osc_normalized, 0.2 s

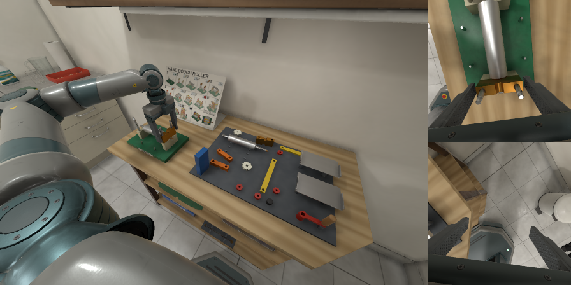R 405 -445 185, 0 0 -100, -69 -72 0, 128. L 471 485 104, 0 1 -100, 100 0 0, 100. Base. Head 29 44. Camera 125 40 546, 63 35 -70, 49 -87 0

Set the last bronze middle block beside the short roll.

[0.000, 0.000, 0.000, 0.000, 0.000, 0.000, -1.00, 0.001, -0.003, 0.128, 0.000, 0.000, 0.000, -0.56, 0.000, 0.000, 0.000, 0.000, 0.000]
